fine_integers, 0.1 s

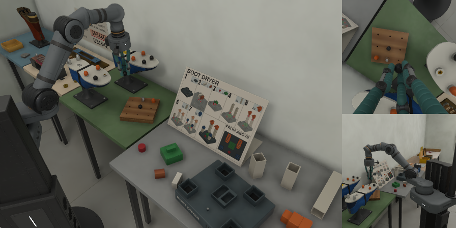R 343 -503 253, 0 0 -100, -45 89 -1, 22. Base. Camera -899 -469 992, 75 -16 -65, -24 -97 -4
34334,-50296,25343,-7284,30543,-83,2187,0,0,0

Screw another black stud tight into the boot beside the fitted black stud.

36200,-46311,28243,-12249,28977,8,1732,-5,5,0
